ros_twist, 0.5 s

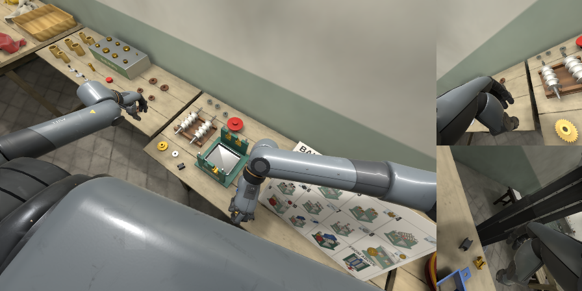R 254 10 926, -7 30 -95, -98 -21 0, 56, tips 17 10 124, 27 84 125, 6 82 125, -13 40 67. L 442 500 969, 0 1 -100, -99 -17 0, 27, tips 17 -25 124, 26 -69 125, 6 -68 124, -13 -41 66. Base. Head 22 60. Camera 112 25 1548, 46 18 -87, 37 -93 0

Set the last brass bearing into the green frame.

right_twist: {linear: {x: 0.001, y: -0.001, z: -0.089}, angular: {x: 0.00, y: -0.01, z: -0.35}}
right_gripper: {position: 0.041}
right_thumb: {thumb_x: 0.000, thumb_y: 0.011, thumb_z: 0.000}
right_index: {index_x: -0.001, index_y: -0.015, index_z: 0.000}
right_middle: {middle_x: 0.000, middle_y: -0.011, middle_z: 0.000}
right_ring: {ring_x: 0.000, ring_y: 0.000, ring_z: 0.000}
left_twist: {linear: {x: 0.000, y: 0.000, z: 0.000}, angular: {x: 0.00, y: 0.00, z: 0.00}}
left_gripper: {position: 0.027}
left_thumb: {thumb_x: 0.000, thumb_y: 0.000, thumb_z: 0.000}
left_index: {index_x: 0.000, index_y: 0.000, index_z: 0.000}
left_middle: {middle_x: 0.000, middle_y: 0.000, middle_z: 0.000}
left_ring: {ring_x: 0.000, ring_y: 0.000, ring_z: 0.000}
cmd_vel: {linear: {x: 0.000, y: 0.000}, angular: {z: 0.000}}
head: {pan: 0.00, tilt: 0.00}
